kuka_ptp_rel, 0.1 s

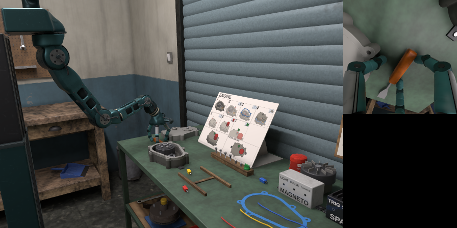R joints -17 25 80 -11 -68 -165, 568 132 18, -1 -1 -100, -100 -5 1, 71, tips 0 -43 153, 38 22 153, -38 22 153. Torso joints 721. Base. Camera 40 -1237 520, 40 89 -24, 91 -42 -5

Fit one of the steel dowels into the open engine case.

PTP_REL {A1 0.00, A2 0.34, A3 2.05, A4 0.17, A5 -2.34, A6 -0.46}
GRIP(69.8)
